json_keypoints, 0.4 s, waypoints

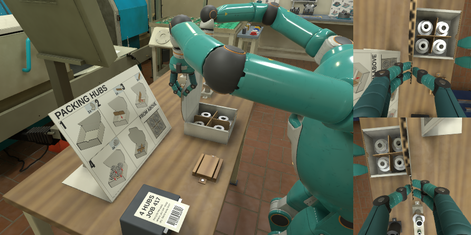R 531 -175 1060, 1 18 -98, 100 -5 0, 0, tips 0 -8 145, 12 6 146, -12 7 146. L 532 53 1061, 1 -18 -98, -100 0 -1, 0, tips 0 7 145, 12 -8 146, -12 -8 146. Base. Camera 274 778 1422, 31 -79 -52, -93 -37 1
{"right": {"points": [529.7, -197.3, 1177.9, 521.0, -174.9, 1060.0, 541.0, -175.8, 1060.0], "thumb": [0.0, -7.5, 144.9], "index": [11.5, 6.5, 145.8], "middle": [-11.5, 7.2, 146.2]}, "left": {"points": [530.9, 74.5, 1179.2, 522.2, 53.2, 1061.1, 542.2, 53.2, 1061.3], "thumb": [0.0, 6.6, 144.8], "index": [11.5, -7.7, 146.4], "middle": [-11.5, -7.6, 146.2]}, "base": [0.0, 0.0, 0.000]}

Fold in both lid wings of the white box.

{"right": {"points": [510.3, -192.7, 1178.5, 509.7, -169.0, 1060.4, 527.9, -177.3, 1060.3], "thumb": [0.0, 11.7, 134.2], "index": [11.5, -7.6, 139.1], "middle": [-11.5, -8.0, 139.2]}, "left": {"points": [511.5, 70.7, 1179.4, 510.6, 47.1, 1061.3, 529.2, 54.6, 1061.4], "thumb": [0.0, -11.5, 134.3], "index": [11.5, 9.1, 138.5], "middle": [-11.5, 8.3, 138.3]}, "base": [0.0, 0.1, 0.000]}
